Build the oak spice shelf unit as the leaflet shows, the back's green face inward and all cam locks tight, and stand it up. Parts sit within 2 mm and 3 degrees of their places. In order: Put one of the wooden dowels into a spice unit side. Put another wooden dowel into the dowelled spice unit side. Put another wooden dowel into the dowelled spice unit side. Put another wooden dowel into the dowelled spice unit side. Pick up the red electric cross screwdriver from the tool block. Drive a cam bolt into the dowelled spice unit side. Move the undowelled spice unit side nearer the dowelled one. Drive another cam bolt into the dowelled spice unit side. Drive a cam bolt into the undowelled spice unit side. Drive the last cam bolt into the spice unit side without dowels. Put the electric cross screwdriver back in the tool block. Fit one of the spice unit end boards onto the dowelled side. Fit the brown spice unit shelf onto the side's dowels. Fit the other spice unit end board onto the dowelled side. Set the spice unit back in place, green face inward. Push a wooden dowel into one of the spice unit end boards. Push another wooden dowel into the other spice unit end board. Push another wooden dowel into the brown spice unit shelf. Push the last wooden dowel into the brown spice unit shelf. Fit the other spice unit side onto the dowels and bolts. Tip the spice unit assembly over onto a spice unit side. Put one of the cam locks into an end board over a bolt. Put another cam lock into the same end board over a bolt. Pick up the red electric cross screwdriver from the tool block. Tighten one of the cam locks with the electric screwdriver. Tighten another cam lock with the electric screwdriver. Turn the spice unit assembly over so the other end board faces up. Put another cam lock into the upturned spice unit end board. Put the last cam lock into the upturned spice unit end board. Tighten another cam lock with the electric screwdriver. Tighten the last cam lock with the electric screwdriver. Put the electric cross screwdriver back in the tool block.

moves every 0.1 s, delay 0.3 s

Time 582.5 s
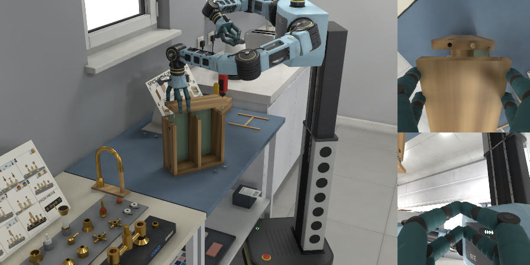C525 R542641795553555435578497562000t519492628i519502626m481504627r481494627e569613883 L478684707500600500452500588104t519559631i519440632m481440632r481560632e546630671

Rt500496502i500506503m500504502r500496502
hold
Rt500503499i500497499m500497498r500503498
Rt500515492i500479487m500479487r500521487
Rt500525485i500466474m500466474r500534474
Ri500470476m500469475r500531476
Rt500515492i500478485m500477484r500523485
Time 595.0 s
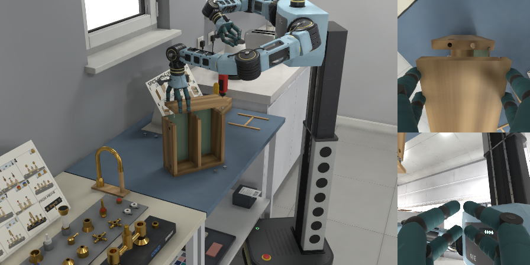C525 R542641795553555435578497562003t519488630i519507629m481508629r481491629e569613883 L478684707500600500452500588104t519559631i519440632m481440632r481560632e546630671

Rt500514492i500480486m500479485r500521485
Rt500508496i500488493m500488492r500513492
Rt500501500i500497499m500497498r500504498
Rt500496502i500505502m500505502r500496502
Rt500496502i500505502m500504502
hold
Rt500506498i500493497m500491497r500508497
Rt500518491i500476485m500475485r500525485
Rt500527483i500465472m500464471r500536472
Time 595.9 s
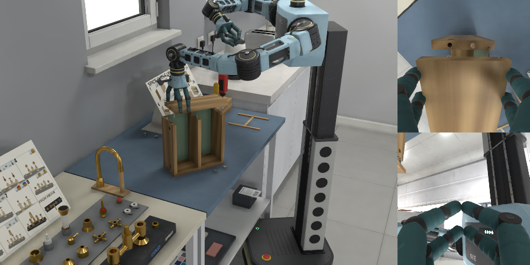C525 R542641795553555435578497562000t519489630i519505628m481508628r481492628e569613883 L478684707500600500452500588104t519559631i519440632m481440632r481560632e546630671

Rt500521487i500472478m500470477r500530477
Rt500514492i500480486m500478485r500522485
Rt500508496i500489493m500486492r500514492
Rt500502500i500498499m500495498r500505498
Rt500496502i500506503m500504502r500497502
Ri500505502r500497501
hold
Rt500506497i500493496m500491495r500508495
Rt500518491i500476485m500475484r500525485
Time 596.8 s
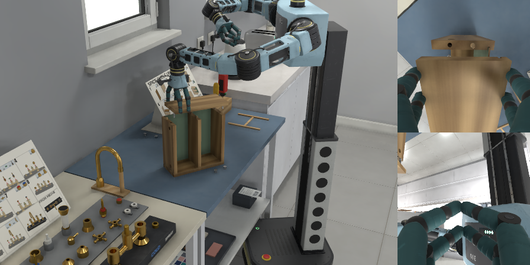C525 R542641795553555435578497562000t519491629i519504627m481506628r481493628e569613883 L478684707500600500452500588104t519559631i519440632m481440632r481560632e546630671

Rt500526483i500465472m500465471r500535472
Rt500521487i500472478m500471476r500530477
Rt500514492i500480486m500478484r500521485
Rt500508496i500488493m500487491r500513492
Rt500501500i500497499m500496498r500504498
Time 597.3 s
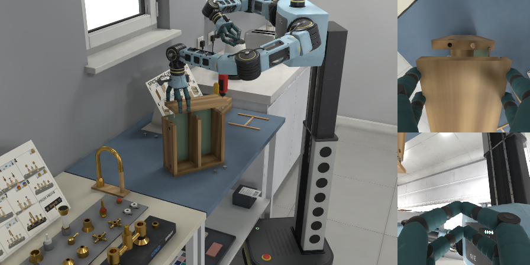C525 R542641795553555435578497562000t519492628i519502626m481505627r481494627e569613883 L478684707500600500452500588104t519559631i519440632m481440632r481560632e546630671

Rt500496502i500505503m500504502r500496502
Ri500506502r500496502
hold
Rt500506497i500493496m500491496r500508496
Rt500518490i500476485m500475484r500524485
Rt500526483i500465472m500464471r500536472
Rt500520487i500471478m500470476r500530477
Rt500514492i500480486m500478484r500522485
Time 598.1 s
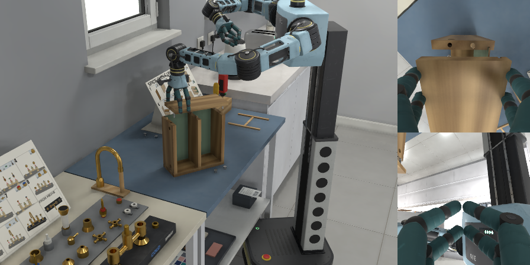C525 R542641795553555435578497562000t519491629i519504627m481506628r481493628e569613883 L478684707500600500452500588104t519559631i519440632m481440632r481560632e546630671

Rt500508496i500488493m500486491r500513492
Rt500501500i500497499m500495498r500504498
Rt500496502i500505503m500503502r500496502
Ri500505502m500503502
Rm500503501
Rt500510495i500487492m500486491r500515492
Rt500521488i500471480m500471479r500530480
Rt500525484i500467473m500466472r500534472
Rt500518489i500474480m500472479r500528479
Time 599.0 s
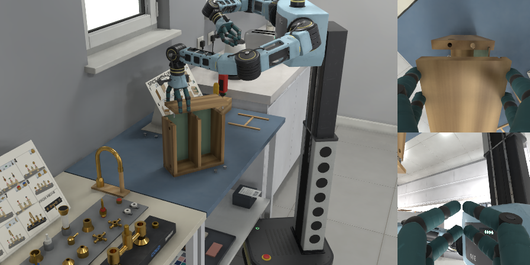C525 R542641795553555435578497562002t519489630i519507628m481507629r481491629e569613883 L478684707500600500452500588104t519559631i519440632m481440632r481560632e546630671

Rt500512494i500482488m500480487r500520487
Rt500506497i500491494m500489493r500511493
Rt500500501i500500499m500498499r500502499
Rt500496502i500506503m500504502r500496502
Rt500496502r500496502
Rt500499500i500501501m500499500r500501500
Rt500513493i500482489m500481488r500519488
Rt500524485i500468475m500467475r500533475
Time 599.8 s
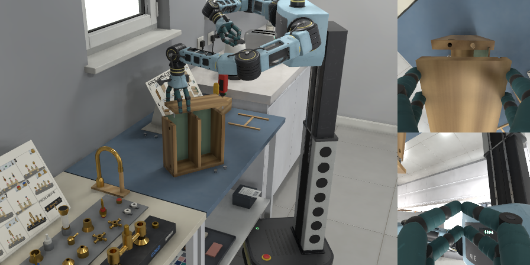C525 R542641795553555435578497562000t519490629i519505627m481507628r481492628e569613883 L478684707500600500452500588104t519559631i519440632m481440632r481560632e546630671

Rt500523484i500469473m500467472r500533472
Rt500517489i500476481m500474480r500526480
Rt500511494i500484489m500482488r500518488 Lt500459501m500554497r500455500
Rt500505498i500492495m500490494r500510494
Rt500498502i500502501m500499500r500501500
Rt500495503i500507503m500504502r500496502
Ri500506503
Rt500500501i500501501m500501500r500499500
Rt500514494i500482491m500483490r500518490
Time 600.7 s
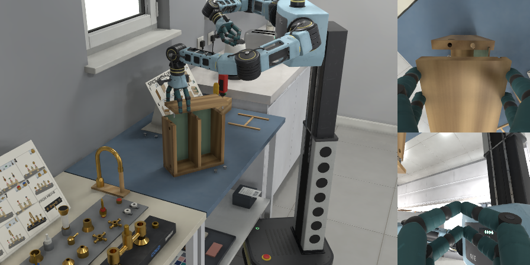C525 R542641795553555435578497562000t519491628i519503626m481505627r481494627e569613883 L478684707500600500452500588104t519559631i519440632m481440632r481560632e546630671

Rt500524486i500468477m500468477r500532477
Rt500524484i500468474m500467474r500533474
Rt500517490i500477483m500475483r500524483
Rt500510495i500485491m500484490r500516490
Rt500504498i500494497m500493496r500508496
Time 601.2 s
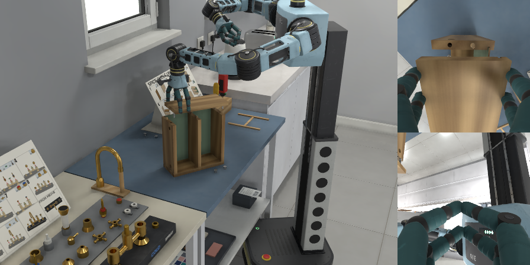C525 R542641795553555435578497562000t519493628i519502626m481504627r481495627e569613883 L478684707500600500452500588104t519559631i519440632m481440632r481560632e546630671

Rt500497501i500503502m500502501r500498501
Rt500496502i500506503m500504502r500496502
Ri500505502
Rt500501500i500501500m500500501r500499500
Rt500514494i500482490m500482490r500518490
Rt500524486i500468477m500468477r500532477
Rt500524484i500467473m500467472r500534473
Rt500517489i500476482m500475481r500525482
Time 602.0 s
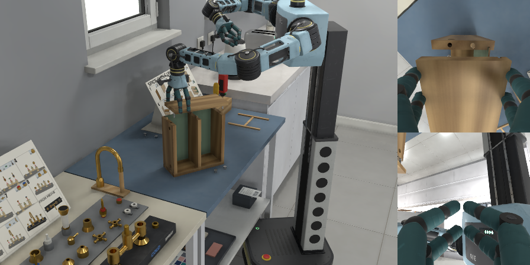C525 R542641795553555435578497562002t519489630i519507628m481508629r481491629e569613883 L478684707500600500452500588104t519559631i519440632m481440632r481560632e546630671

Rt500511493i500484489m500483488r500517489
Rt500504498i500493496m500492495r500508496
Rt500498501i500502501m500501500r500499501
Rt500496502i500506502m500504502r500496502
Ri500505502 L500499499501500499500
Rt500499500i500502500m500500501r500499500 L495501496502500497500
Rt500513494i500483491m500482490r500518490 L491503493503500495500
Rt500524486i500469477m500468476r500532477 L491505492503500495500
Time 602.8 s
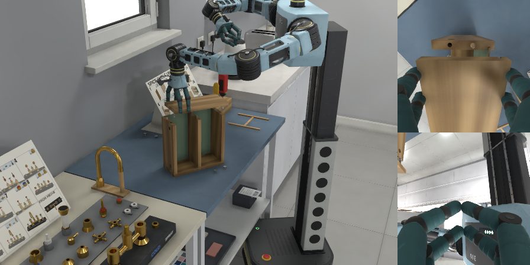C525 R542641795553555435578497562000t519489630i519505627m481507628r481492628e569613883 L478684707500600500452500588104t519559631i519440632m481440632r481560632e546630671

Rt500524484i500468474m500467472r500533473 L494505494503500496500
Rt500516490i500477483m500475481r500524482 L497505496
Rt500510495i500486491m500483489r500516490 L500504498
Rt500504498i500494497m500492495r500507496 L502503499
Rt500497502i500504502m500502501r500498501 L502501499500500500500
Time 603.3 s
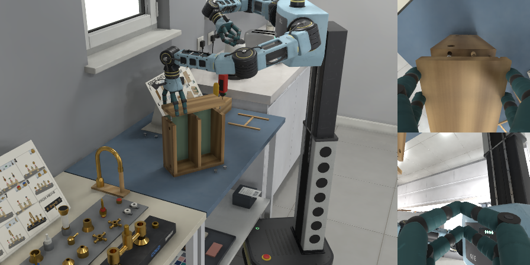C525 R542641795553555436578497562000t519493628i519502626m481504627r481495627e569613883 L474687704505600503452500588104t519559631i519440632m481440632r481560632e544630675

Rt500496502i500506503m500504502r500496502 L502499500
hold
Rt500506497i500492496m500492495r500507496
Rt500518490i500475484m500475483r500524484
Rt500526483i500465472m500465471r500535472
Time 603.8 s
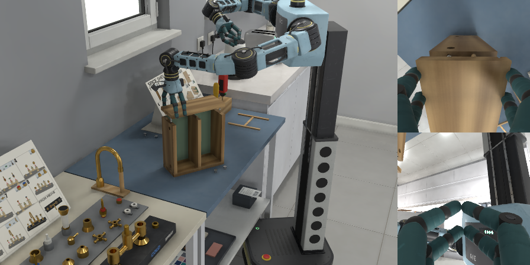C525 R542641795553555435578497562001t519489630i519506628m481508629r481492628e569613883 L474688704505600503452500588104t519559631i519440632m481440632r481560632e544630676

Rt500520488i500473479m500472479r500528479 L503498499
Rt500514493i500481487m500480487r500520487
Rt500507497i500490494m500488494r500512494 L503498500
Rt500501500i500499499m500497499r500503499 L503498500
Rt500496502i500506502m500504502r500495502
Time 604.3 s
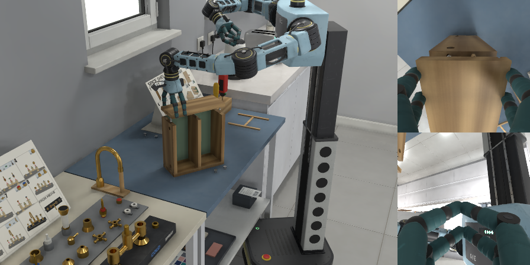C525 R542641795553555435578497562000t519492628i519502626m481504627r481495626e569613883 L474688704505600503452500588104t519559631i519440632m481440632r481560632e544630676

Ri500505502r500496502
hold
Rt500507497i500491496m500490495r500510495
Rt500519490i500475484m500474484r500526484
Rt500526483i500465472m500465472r500535472
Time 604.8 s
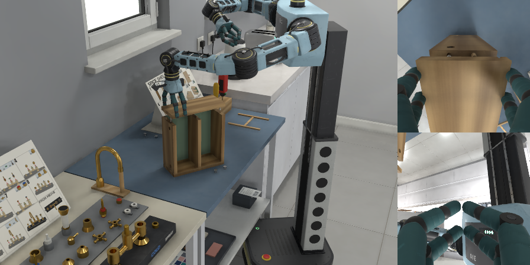C525 R542641795553555435578497562002t519489630i519507628m481508628r481491628e569613883 L474688704505600503452500588104t519559631i519440632m481440632r481560632e544630675

Rt500519488i500473480m500472479r500528479
Rt500513493i500481488m500481487r500520487
Rt500507497i500490494m500489493r500512493
Rt500500501i500499500m500498499r500502499 L501499499
Rt500496502i500505503m500504502r500496502 L501500498
Ri500505502m500504502 L501502498
L502503498
Rt500508496i500490494m500489494r500512494 L502503499
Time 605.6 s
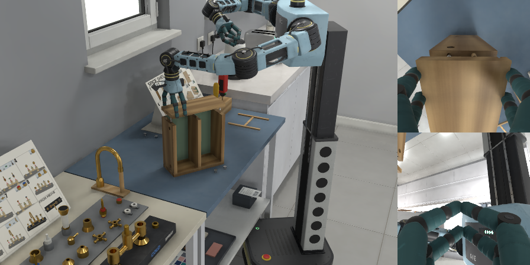C525 R542641795553555435578497562000t519491629i519503627m481505627r481493627e569613883 L474688704505600503452500588104t519559631i519440632m481440632r481560632e544630675

Rt500520489i500474482m500473482r500527482 L502502499
Rt500526483i500466472m500465471r500535472 L502501500
Rt500519488i500473480m500472478r500528479
Rt500513493i500482488m500480487r500520487
Rt500507497i500490495m500489494r500511494
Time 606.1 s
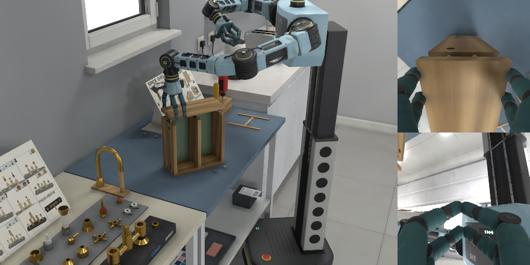C525 R542641795553555435578497562000t519493628i519502626m481505627r481494627e569613883 L474690704505600503452500588104t519559631i519440632m481440632r481560632e544631676

Rt500500501i500499500m500498499r500502499
Rt500496502i500505503m500504502r500496502
Rr500496502
hold
Rt500509495i500488493m500487493r500513493
Rt500521489i500473481m500472481r500529481
Rt500525484i500467472m500466472r500535472
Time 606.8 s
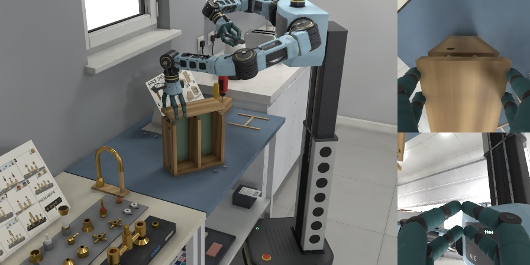C525 R542641795553555435578497562000t519489630i519505628m481507628r481491628e569613883 L474690704505600503452500588104t519559631i519440632m481440632r481560632e544631676

Rt500518489i500475481m500473480r500527480
Rt500512493i500483488m500481487r500519487
Rt500505498i500491495m500489494r500510494 L502499499500500500500
Rt500499500i500501500m500499499r500501499
Rt500495502i500506502m500504502r500496502 L503499500500500501500
hold
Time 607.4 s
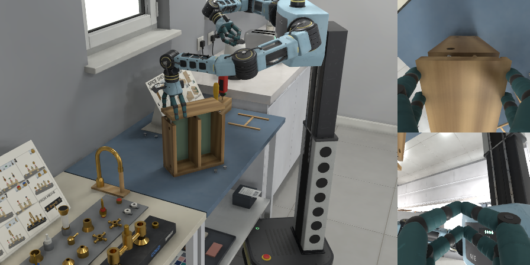C525 R542641795553555435578497562000t519492628i519502626m481505627r481494627e569613883 L474690704505600503452500588104t519559631i519440632m481440632r481560632e544631676

L503499500500501500500
Rt500511495i500485492m500484491r500516491 L502500499500501500500
Rt500523487i500470479m500469478r500531478 L502501500
Rt500526484i500466473m500466472r500534472 L502502499
Rt500520488i500473480m500472477r500529478 L502502499
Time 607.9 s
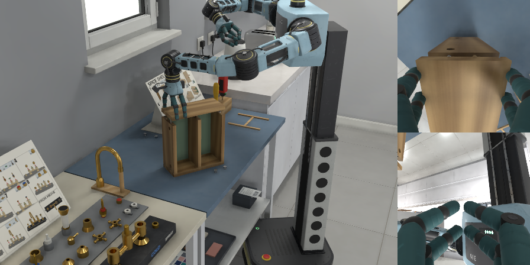C525 R542641795553555435578497562004t519488630i519508628m481508629r481491629e569613883 L474690704503600502453500588104t519559631i519440632m481440632r481560632e544631675

Rt500514492i500481487m500479485r500521485
Rt500508496i500489494m500488492r500513492 Lr500456500
Rt500502500i500498499m500497498r500504498
Rt500496502i500506503m500504502r500496502
Ri500506503r500496502
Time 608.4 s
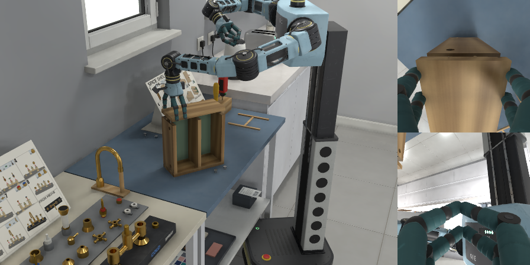C525 R542641795553555435578497562000t519492628i519502626m481505627r481494627e569613883 L474691704503600502453500588104t519559631i519440632m481440632r481560632e545632675

hold
Rt500506498i500493497m500492496r500508496
Rt500518491i500476485m500475485r500525485
Rt500526483i500465471m500464471r500536471 L501500499
Rt500520487i500472478m500470477r500530477
Rt500514492i500480486m500478485r500522485
